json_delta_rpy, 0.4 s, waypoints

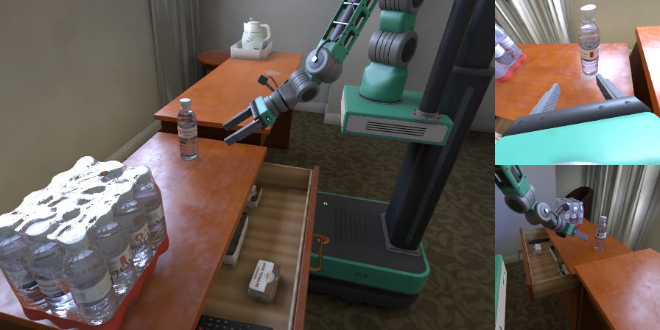R 522 340 811, 78 27 -56, 35 -93 4, 84. Camera 267 1168 1228, 19 -83 -52, -97 -24 3

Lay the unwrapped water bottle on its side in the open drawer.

{"arm": {"position": {"x": 70.2, "y": -40.7, "z": -8.6}, "rotation": {"roll": 7.2, "pitch": -12.1, "yaw": -1.1}}}
